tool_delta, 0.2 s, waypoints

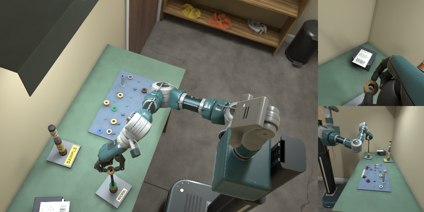R -77 1064 354, 5 92 -40, -99 0 -12, 14, tips 17 26 107, 17 66 108, 7 45 63, -10 42 56, -22 42 51. Camera 1332, 8 85 52, 100 -10 0

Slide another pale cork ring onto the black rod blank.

R480500544499500501486t500504497i501493496m500500500r500500500l501500500
